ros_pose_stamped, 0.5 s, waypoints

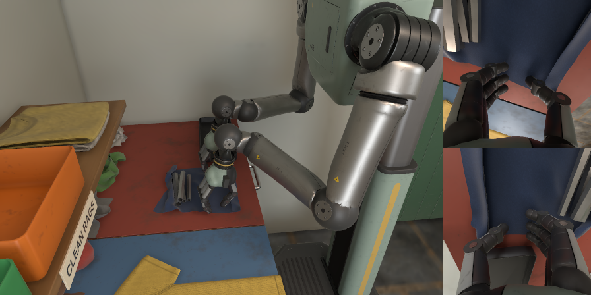R 419 -110 822, 17 3 -98, 97 16 17, 29, tips 0 -24 145, 23 23 147, 0 23 147, -23 23 147. L 423 78 822, 18 3 -98, -97 -17 -18, 29, tips 0 24 144, 23 -23 146, 0 -23 147, -23 -23 146. Base. Camera 444 830 1511, -5 -84 -54, -100 7 -3
right_pose: {position: {x: 0.4189, y: -0.1096, z: 0.8221}, orientation: {x: 0.644, y: 0.760, z: 0.066, w: 0.057}}
right_gripper: {position: 0.0293}
right_thumb: {thumb_x: 0.0000, thumb_y: -0.0242, thumb_z: 0.1448}
right_index: {index_x: 0.0230, index_y: 0.0231, index_z: 0.1466}
right_middle: {middle_x: 0.0000, middle_y: 0.0228, middle_z: 0.1469}
right_ring: {ring_x: -0.0230, ring_y: 0.0230, ring_z: 0.1468}
left_pose: {position: {x: 0.4231, y: 0.0782, z: 0.8218}, orientation: {x: -0.764, y: 0.639, z: -0.059, w: 0.070}}
left_gripper: {position: 0.0288}
left_thumb: {thumb_x: 0.0000, thumb_y: 0.0238, thumb_z: 0.1442}
left_index: {index_x: 0.0230, index_y: -0.0233, index_z: 0.1463}
left_middle: {middle_x: 0.0000, middle_y: -0.0227, middle_z: 0.1469}
left_ring: {ring_x: -0.0230, ring_y: -0.0233, ring_z: 0.1463}
base: {forward: 0.0000, left: 0.0000, turn_left: 0.000}

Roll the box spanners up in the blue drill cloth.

right_pose: {position: {x: 0.4139, y: -0.1091, z: 0.8199}, orientation: {x: 0.644, y: 0.760, z: 0.066, w: 0.057}}
right_gripper: {position: 0.0299}
right_thumb: {thumb_x: 0.0000, thumb_y: -0.0249, thumb_z: 0.1445}
right_index: {index_x: 0.0230, index_y: 0.0236, index_z: 0.1467}
right_middle: {middle_x: 0.0000, middle_y: 0.0227, middle_z: 0.1469}
right_ring: {ring_x: -0.0230, ring_y: 0.0228, ring_z: 0.1469}
left_pose: {position: {x: 0.4176, y: 0.0786, z: 0.8199}, orientation: {x: -0.764, y: 0.638, z: -0.059, w: 0.071}}
left_gripper: {position: 0.0299}
left_thumb: {thumb_x: 0.0000, thumb_y: 0.0251, thumb_z: 0.1451}
left_index: {index_x: 0.0230, index_y: -0.0235, index_z: 0.1462}
left_middle: {middle_x: 0.0000, middle_y: -0.0222, middle_z: 0.1462}
left_ring: {ring_x: -0.0230, ring_y: -0.0234, ring_z: 0.1462}
base: {forward: 0.0001, left: 0.0000, turn_left: 0.000}
